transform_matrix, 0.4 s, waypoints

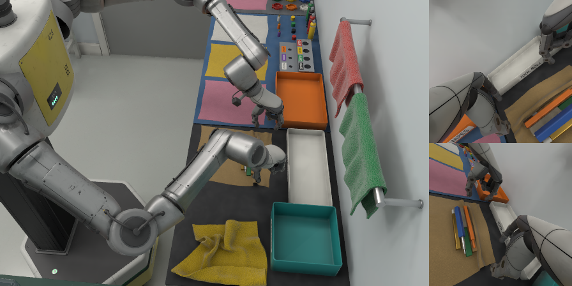R 709 -51 54, 1 -1 -100, 75 67 0, 33, tips 13 17 134, 17 85 135, 6 47 80, -11 43 71. L 715 141 55, 0 -1 -100, -100 8 0, 31, tips 13 -17 134, 16 -81 136, 6 -47 80, -11 -43 72. Base. Camera 608 -766 1036, -5 64 -77, 100 7 0
right matrix: -0.665 0.747 0.006 0.709 0.747 0.665 -0.006 -0.051 -0.009 0.001 -1.000 0.054; gripper: 0.033; thumb: 0.013 0.017 0.134; index: 0.017 0.085 0.135; middle: 0.006 0.047 0.080; ring: -0.011 0.043 0.071
left matrix: -0.082 -0.997 -0.003 0.715 -0.997 0.082 -0.006 0.141 0.006 0.002 -1.000 0.055; gripper: 0.031; thumb: 0.013 -0.017 0.134; index: 0.016 -0.081 0.136; middle: 0.006 -0.047 0.080; ring: -0.011 -0.043 0.072
base: 0.000 0.000 0.000

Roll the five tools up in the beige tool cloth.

right matrix: -0.764 0.645 0.006 0.709 0.645 0.764 -0.002 -0.050 -0.006 0.002 -1.000 0.055; gripper: 0.020; thumb: 0.014 0.024 0.134; index: 0.017 0.074 0.135; ring: -0.011 0.044 0.071
left matrix: 0.198 -0.980 0.002 0.715 -0.980 -0.198 -0.003 0.138 0.004 -0.001 -1.000 0.056; gripper: 0.022; thumb: 0.013 -0.023 0.134; index: 0.017 -0.071 0.134; middle: 0.006 -0.047 0.078; ring: -0.011 -0.043 0.070
base: 0.000 -0.001 -0.001
